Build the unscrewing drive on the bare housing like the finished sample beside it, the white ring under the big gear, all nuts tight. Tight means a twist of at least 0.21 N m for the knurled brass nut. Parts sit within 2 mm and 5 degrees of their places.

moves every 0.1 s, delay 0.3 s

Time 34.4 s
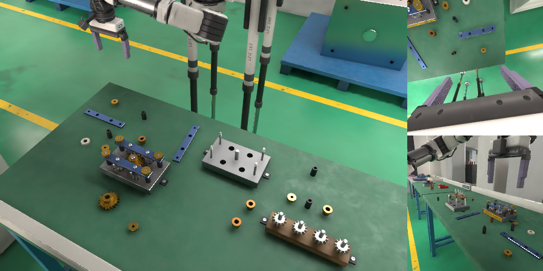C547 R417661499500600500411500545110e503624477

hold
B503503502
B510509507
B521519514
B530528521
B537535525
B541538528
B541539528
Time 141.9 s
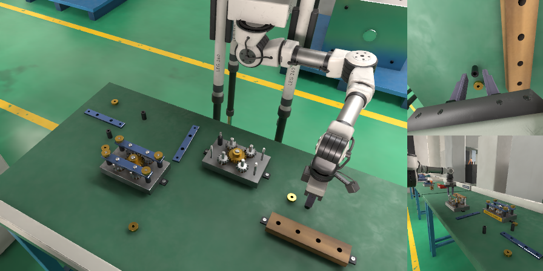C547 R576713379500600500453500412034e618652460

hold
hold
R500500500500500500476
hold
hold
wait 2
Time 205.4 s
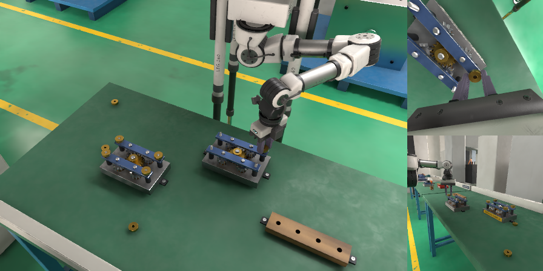C547 R545702420500600499586501551027e622642470

R500500500500559500500
R500500500500558500500
R500500500500558499500
R500500500499559499500
R500500500499559500500e500517497
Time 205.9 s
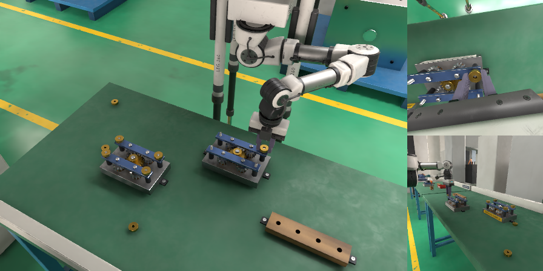C547 R545702420499600499593500462027e623650468

R500500500500558500500
R500500500500558500500e499496500
R500500499500558500500
R500499499499558500500
R500499499499558500500
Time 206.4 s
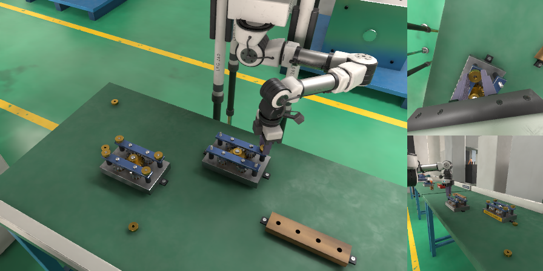C547 R545702420500600500506500400027e623657466

R500499500499559500500e499493501
R500499499499559500500e499487502
R500499499499558500500
R500499499499558500500
R500499499499558500500e499501499
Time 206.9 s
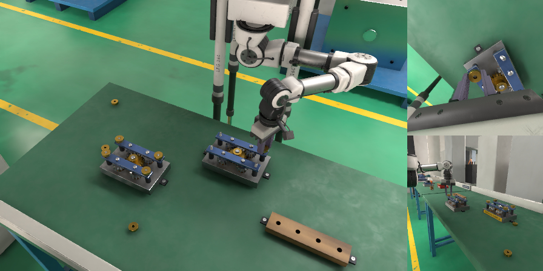C547 R545702420500600500425499434027e623657467

R500499499499559500500e499492501
R500499499499558500500
R500499499499555500510
R500499499499536500507
hold
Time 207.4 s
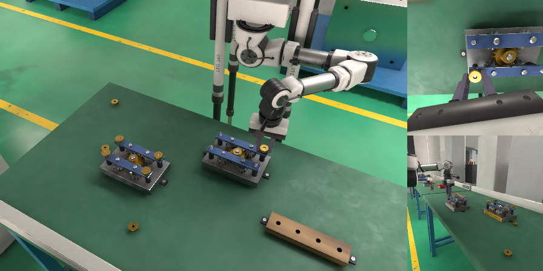C547 R545702420500600500408500539027e623655467

hold
R500500500500499500500
R500501501500492500500
R500501501500483500500
R500501500500466500500
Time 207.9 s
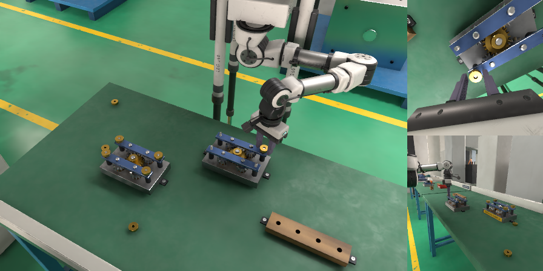C547 R545702420500600499432500573034e623658466

R500500500500452500500
R500500500500444500500
R500500500500443500500
R500500500500443501500
R500500500500443501500
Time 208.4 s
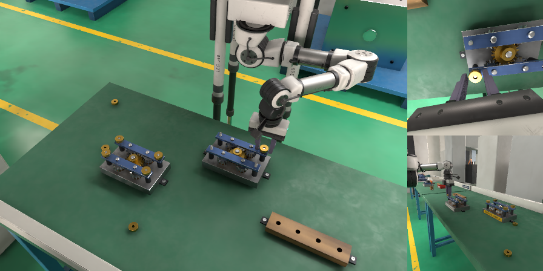C547 R545702420500600499404500529034e623655467

R500500500500443500500
R500500500500443500500
R500500500500443501500
R500500500500443501500
R500500500500442501500
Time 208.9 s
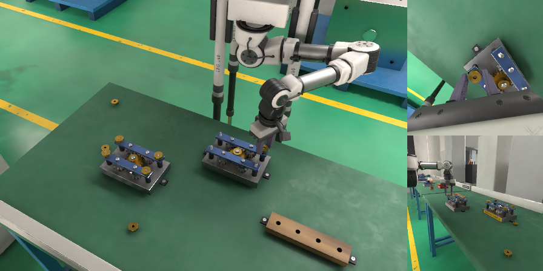C547 R545702420500600499424500435034e622648468

R500500500500442500500
R500500500500443500500
R500499500500443500500
R500500500500443501500
R500500500500443501500e499493502
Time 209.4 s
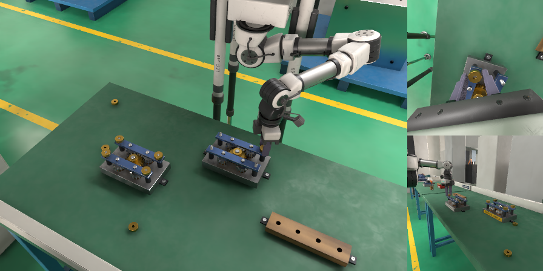C547 R545702420500600499514499401034e621639470

R500500500500443501500e501500501
R500500500500443500500
R500500500500443500500e500503499
R500499500500443500500e501503499
R500500500500443501500e500501500
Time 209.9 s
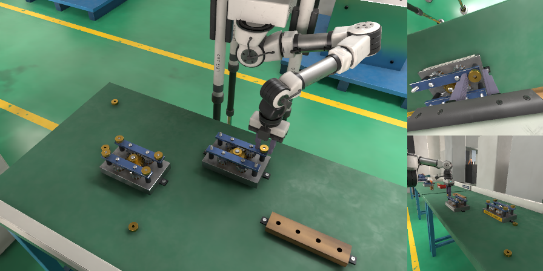C547 R545702420499600499591500458034e620633471

R500500500500442500500e501501500
R500500501500442500500
R500500500500443500500e500500500
R500500500500443500500e500502499
R500500500500443501500
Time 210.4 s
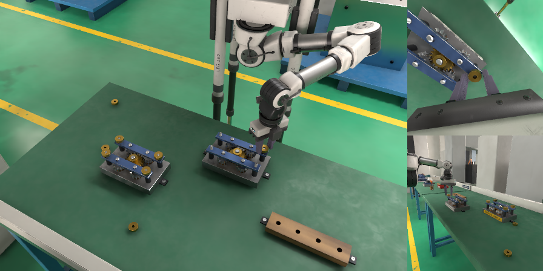C547 R545702420500600499589501545034e620633472

R500500500500443500500
R500500500500446500500e494482503
R500500500500465500500
hold
R500500500500498500500
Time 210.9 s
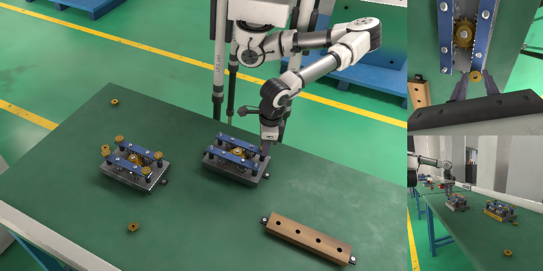C547 R545702420500600499501501600034e619630472

R500500500500500500485
hold
R500500500
hold
hold
hold
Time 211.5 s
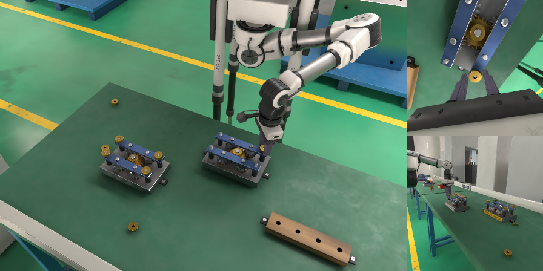C547 R545702420500600499480501598030e618628473

R500500499500522500500
R500500499500545500490
R500500500500558500500
R500500500500559500500
R500500500500559500500
R500500500500558500500e505522495
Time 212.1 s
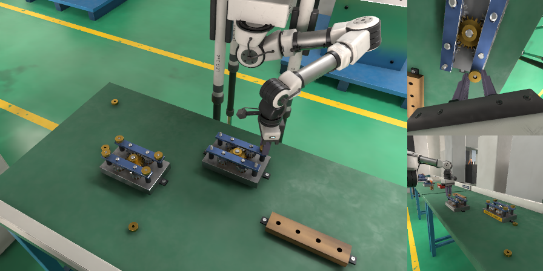C547 R545702420500600499498501600027e619631472

R500500500500558500500
R500500500500559499500
R500500500500559499500
R500500500500559500500
R500500500500558500500
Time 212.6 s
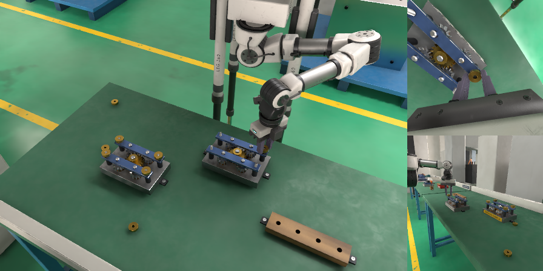C547 R545702420499600499589501545027e622641470

R500499500500558499500
R500499500500559499500e502518496
R500499500499559500500
R500499500499559500500
R500499500499558500500
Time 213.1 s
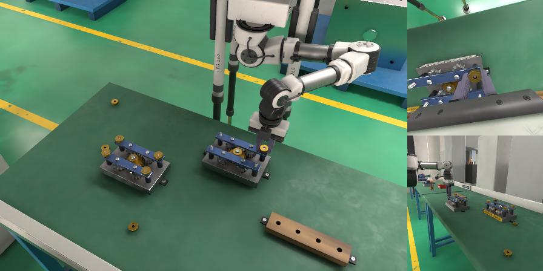C547 R545702420500600500585500447027e622648468

R500499500499558499500
R500499500499559499500
R500499499499559500500e499497500
R500499499500559500500e501492502
R500499499499558500500
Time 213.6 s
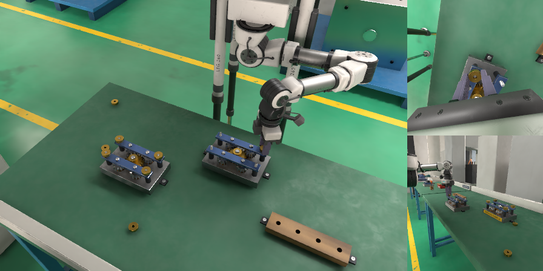C547 R545702420500600500499500400027e623656467

R500499499499558500500
R500499499499558500500e500501500
R500499499499559500500e500492502
R500499499499559500500
R500499499499559500500
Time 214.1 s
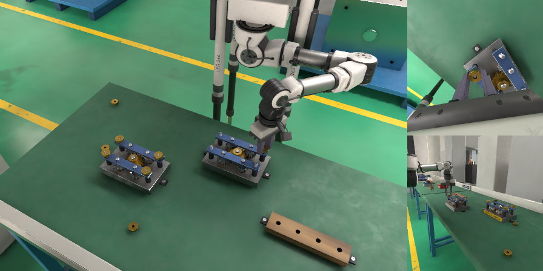C547 R545703420500600500414500449027e623657466

R500499499499558500500
R500499499499555500510
R500499499499536500507
R500499499500515500500
hold
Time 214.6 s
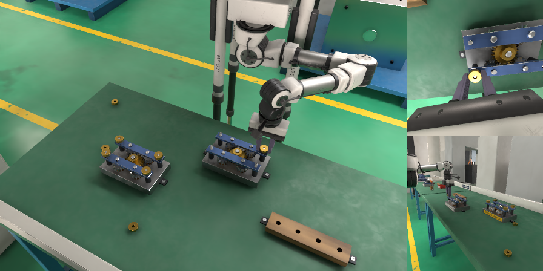C547 R545703420500600500407500538027e623659466

hold
hold
R500500500499498500500
R500500500499492500500
R500501500500483500500
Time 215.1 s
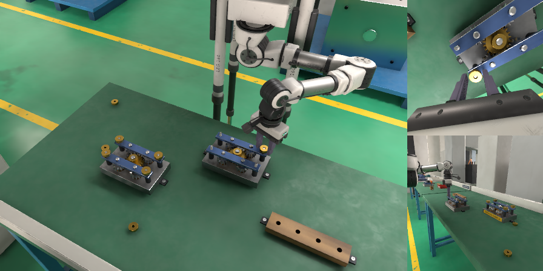C547 R545702420500600500431500572034e622660466

R500501500500467500500
R500501500500452500500
R500500501500444500500
R500500501500443501500
R500500500500443501500
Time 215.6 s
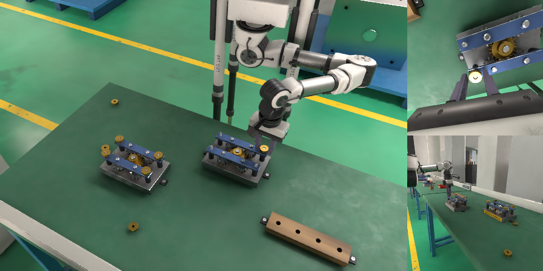C547 R545703420500600499411501546034e622659466

R500500500500443501500
R500500500501442500500
R500500500500442500500
R500500500500443500500
R500500500500443501500
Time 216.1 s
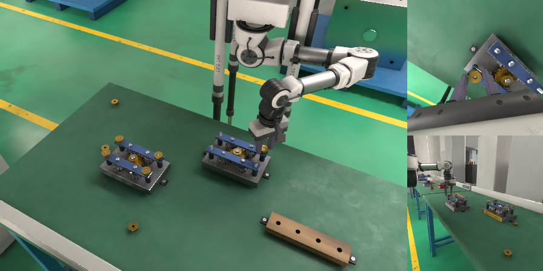C547 R545703420500600499409499459034e623653468

R500499500500443501500
R500499500500442501500
R500500500500443500500
R500500500500443500500
R500500500500443500500
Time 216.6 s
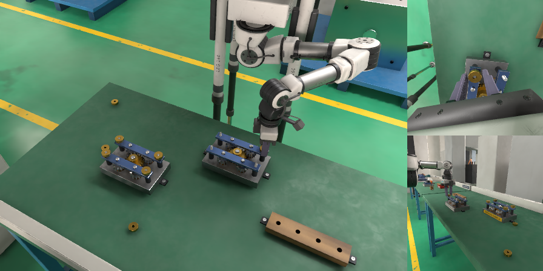C547 R545703420500600499485499401034e622645469

R500500500500442500500
R500500500500442501500
R500500500500443501500e497489503
R500500500500443500500e501503499
R500500500500443500500
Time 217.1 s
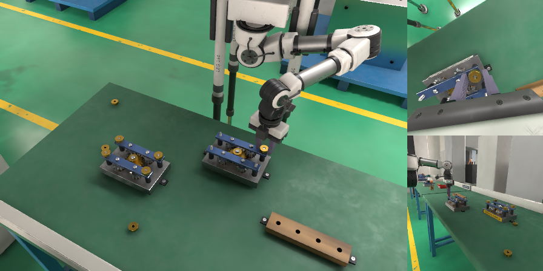C547 R545703420500600499582500443034e620636471

R500500500500443500500e500502499
R500500500500443500500e501502500
R499500500500443500500
R500500500500442500500e500502499
R500499500500442500500e501502500
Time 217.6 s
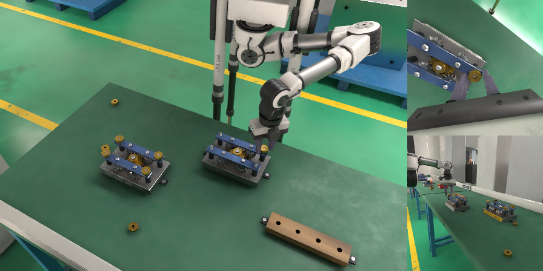C547 R545703420500600499593500538034e620633472

R500500500500443501500
R500500500500443500500
R500500500500446500500
R500500500500465500500
R500500500500486500500
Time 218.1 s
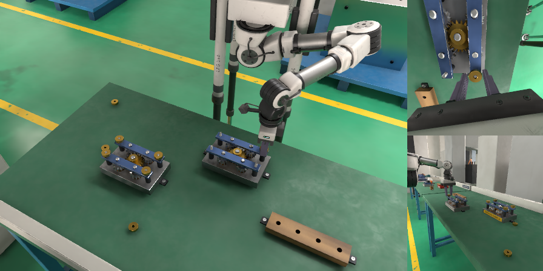C547 R545703420499600499518501598034e620633472

hold
R500500500500500500485
hold
hold
hold
hold
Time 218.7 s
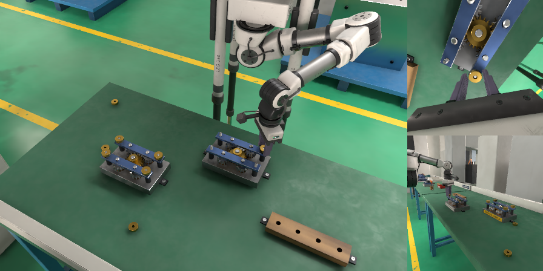C547 R545703420500600499477501597034e617626473

hold
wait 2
R500500500500523500500e505512498
R500500500500546500500
R500500500500558500500
R500500500500558500500
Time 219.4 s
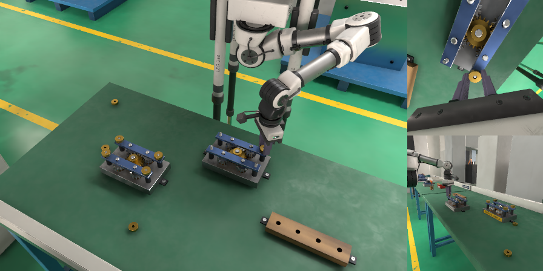C547 R545703420500600499479501598027e617626473

R500500499500558500500
R500500499500559500500
R500500499500559500500e505521496
R500500499500559500500
R500500499499559500500
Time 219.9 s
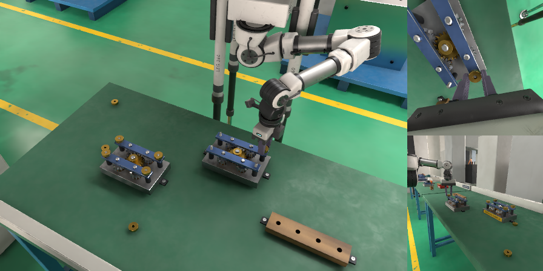C547 R545703420500600499570501571027e621636471

R500500499499559500500
R500500499499558500500
R500500499500558500500
R500500499500559500500
R500500499499559500500
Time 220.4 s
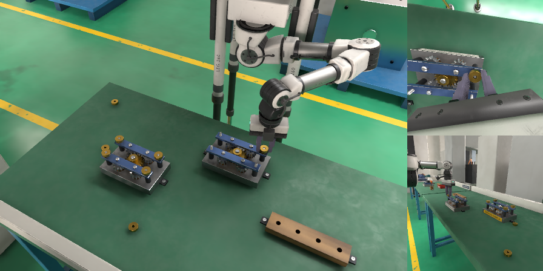C547 R545703420500600499597500476027e622645469

R500500499499559500500e500518496
R500499499499559500500
R500499499499559499500
R500499499499559499500
R500499499499559500500e500501500
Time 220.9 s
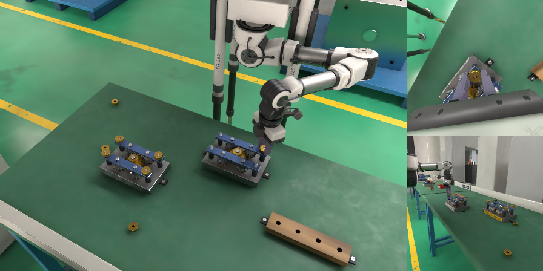C547 R545703420499600500540500408027e623653468

R500499499499558500500e500493502
R500499500499558500500
R500499500499559500500
R500499500500559500500e500505499
R500499500500559500500e500493501
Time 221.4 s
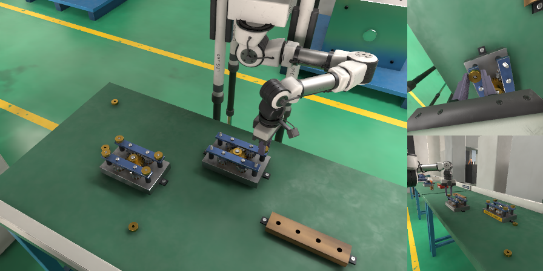C547 R545703420500600500435500424027e623656467

R500499499500559500500
R500499500500559500500e500500500
R500499500499559500500
R500499500499555500510
R500499500500536500507
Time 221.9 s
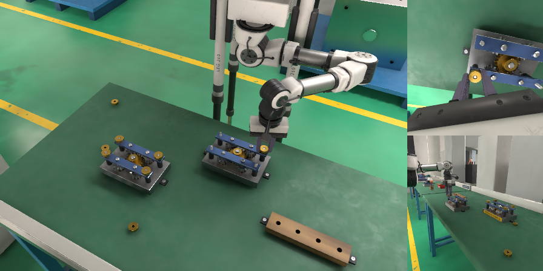C547 R545703420500600500402500517027e623656467

hold
hold
R500499500500500500500
hold
R500500500500499500500
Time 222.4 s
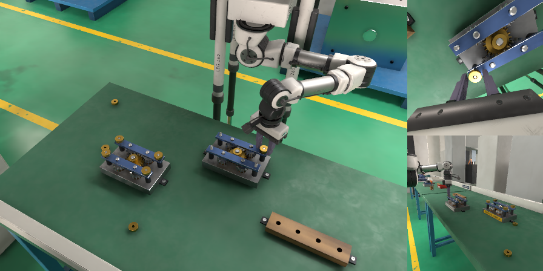C547 R545703420500600500430500572033e622659466

R500501500500492500500
R500501500500482500500
R500501500500466500500
R500500500500452500500
R500500500500445500500
R500500500500443500500
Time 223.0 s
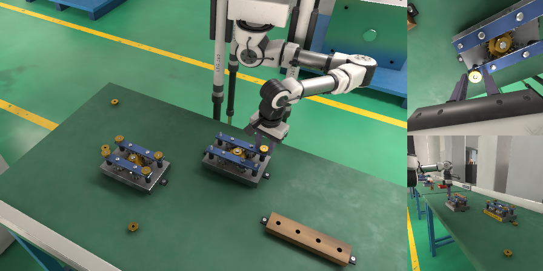C547 R545703420500600499419500559034e622659466

R500500500500443500500
R500500500500443501500
R500500500500443501500
R500500500500442500500
R500500500500442500500
